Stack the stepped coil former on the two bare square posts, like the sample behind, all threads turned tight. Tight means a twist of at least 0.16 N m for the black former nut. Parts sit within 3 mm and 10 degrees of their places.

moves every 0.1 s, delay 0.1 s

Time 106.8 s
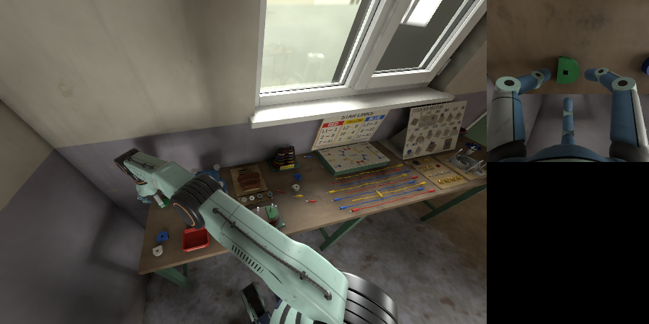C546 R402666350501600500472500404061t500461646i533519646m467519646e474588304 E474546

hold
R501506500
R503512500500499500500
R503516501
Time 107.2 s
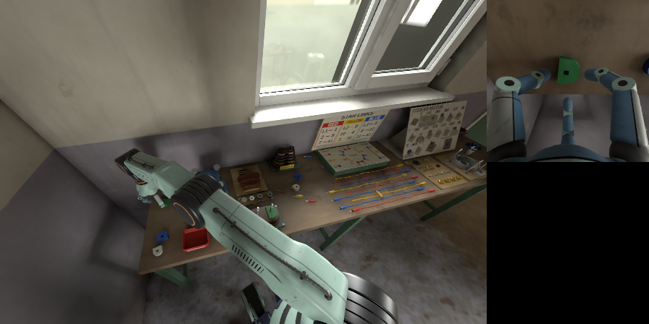C546 R402667350500600500472500404061t500461646i533519646m467519646e474587304 E474546

R502516501500499500500t500504500i496498500m504497500
R502513500
R501508500
Rt500504500i496498500m504498500
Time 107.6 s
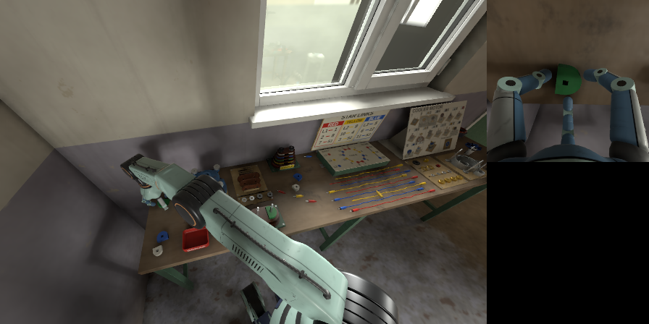C546 R404674350501600500474500404055t500464646i530518646m469518646e474589304 E474546

Ri496498500m504498500
Rt500504500m504498500
Rt500504500i497498500m504498500
Ri497498500m504498500
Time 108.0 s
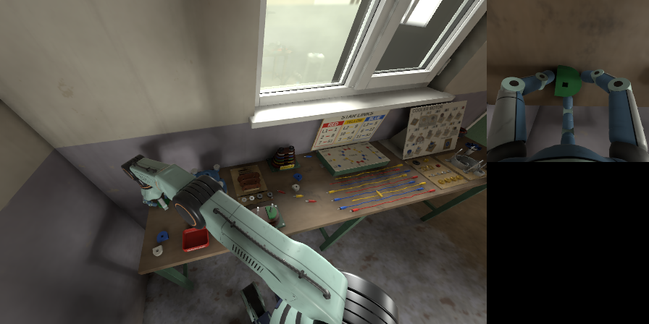C546 R404674350501600500474500404047t500468646i527516646m473515646e474590304 E474546

Rt500504500i497498500m504498500
Ri501500500m501499500
Rt500504499i494496498m506496498
Rt500509496i486492494m513492494
R500497500t500514494i480488491m519489491
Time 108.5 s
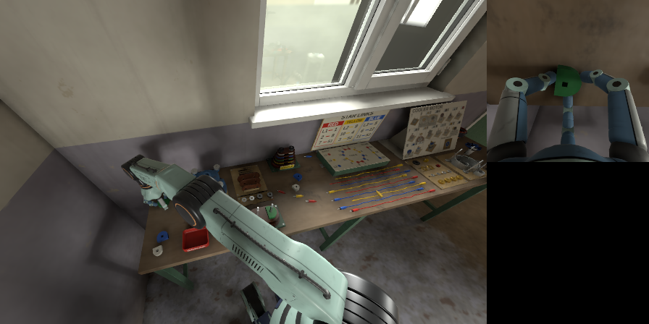C546 R403674350500600500474500404042t500472646i526515646m475514647e474590304 E474546

R501492499500501500500
R505484493500507501500t500513495i482489492
R511477485500514501500
R518472476500522500500i483489492
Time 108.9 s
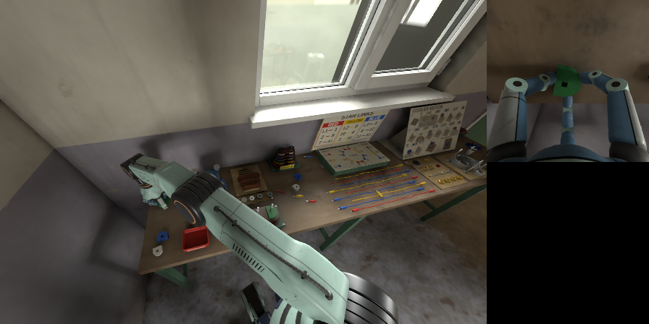C546 R405671349500600500469500405039t500472646i524514646m477513646e475583304 E474546

R523470469500528500500m516492493
R526469465499531500500
R528469464499533499500
R527470465499533499500
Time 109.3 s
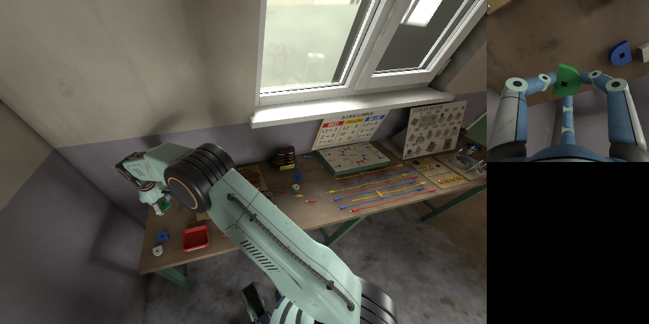C546 R414658337499600501435500424038t500472646i524515646m478513645e483556298 E474546

R526469465499533500500
R526468466499533500500
R525468466499532499500
R524476468499531499500t500514495i485486493m511491495
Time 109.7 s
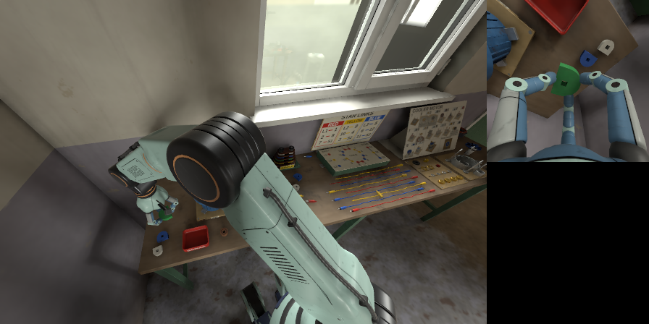C546 R426644321499600501406499465037t500472646i523516645m481513645e494536289 E474546

R522486471499529499500t500515494i486485492m509491495
R516496479499521499500
R509502487499513500500
R504503494499506500500i487484492m509491495
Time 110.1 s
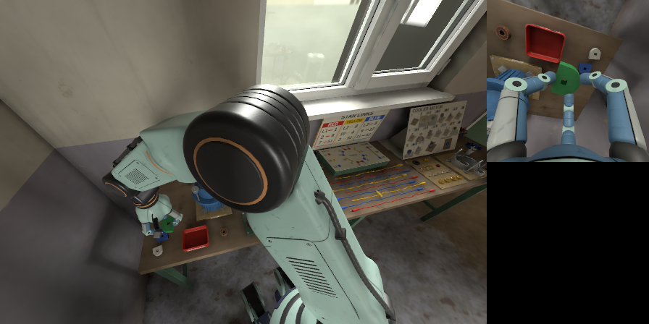C546 R435637309500600501400500505037t500471646i522515645m481513645e503526283 E474546

hold
R500500500
hold
Ri487484493m508491496
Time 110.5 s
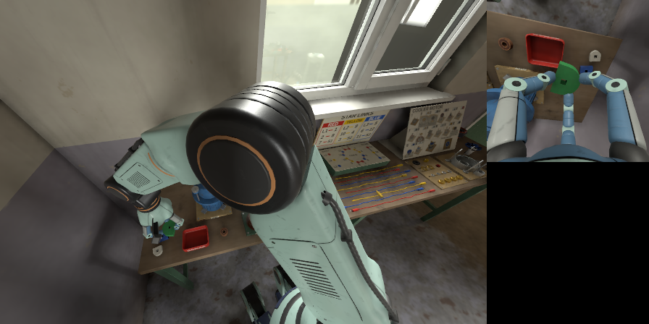C546 R436638308500600500401500510037t500470646i523514645m482512644e504526282 E474546

B499497500
B498494500
Ri487484492m507491496 B497489500
B495485500
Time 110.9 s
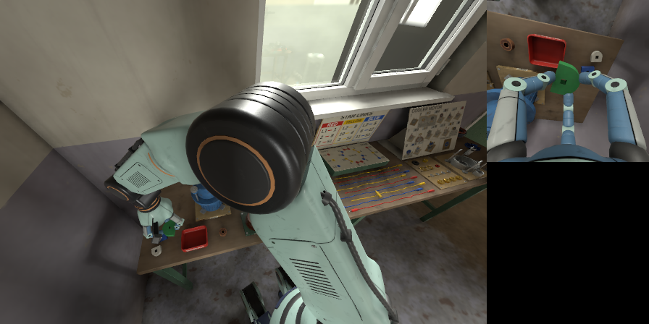C546 R436638308500600500401500510037t500470646i523514646m482512645e503526282 E474546

Ri488483492m506492496 B494481500
B493477500
B492474500
Rm505492497 B490471501
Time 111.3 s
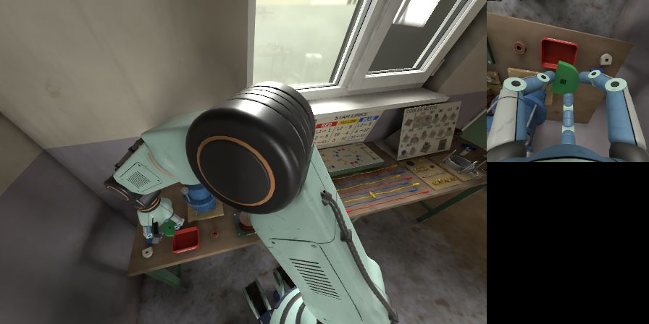C546 R436638308500600500401500510037t500470646i524513646m482511644e503526282 E474546

B489469501
Rm504492498 B489467500
B489465500
B489463500
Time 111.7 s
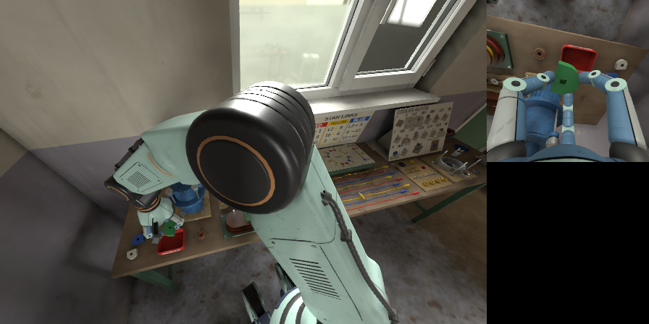C546 R436638308500600500401500510037t500470646i524513646m481511645e502526282 E474546

B488462500
B488463500
B488464501
B488464501
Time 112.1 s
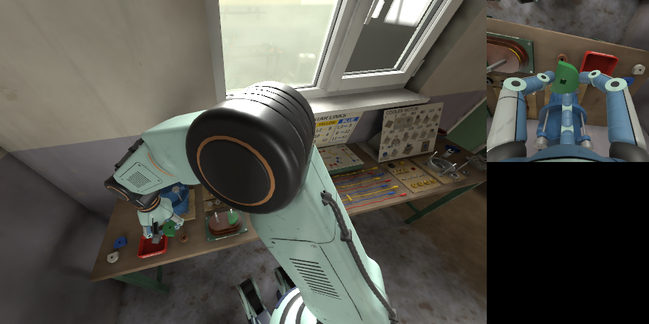C546 R436638308500600500401500510037t500470646i524513646m480510645e501526282 E474546

B489465500
B490467500
B490470500
B491473500
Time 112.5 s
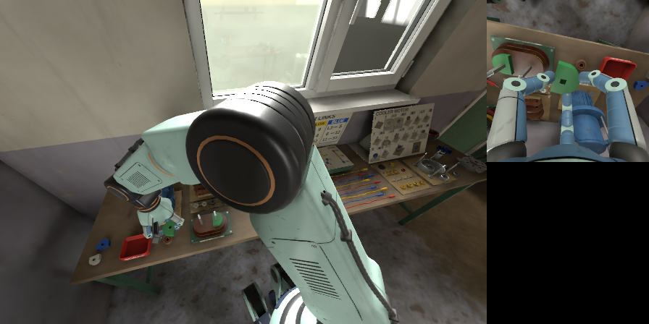C546 R436638308500600500401500510037t500470646i524513646m480510645e502526282 E474546

Rt501517494m504494497 B492476500
B493479501
B494483501
B496487500
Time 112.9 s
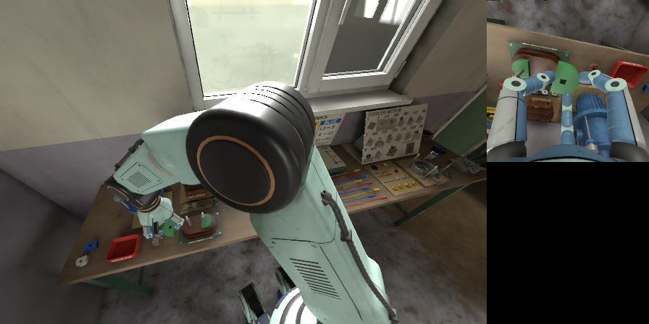C546 R436638308500600500401500510038t500470646i524513646m480510645e503526282 E474546

B497491500
hold
hold
hold
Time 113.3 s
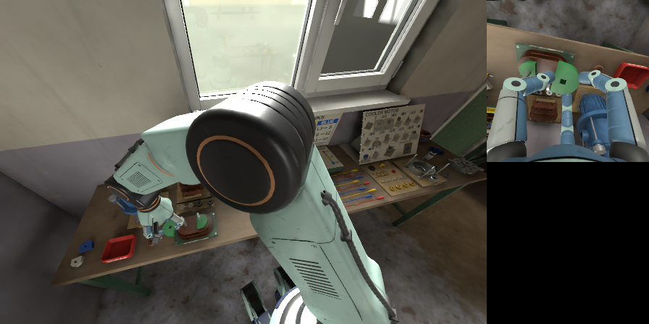C546 R436638308500600500401500510038t500470646i523513646m480510645e503526282 E474546

hold
hold
R503497506t501518493m503495498
R505494513
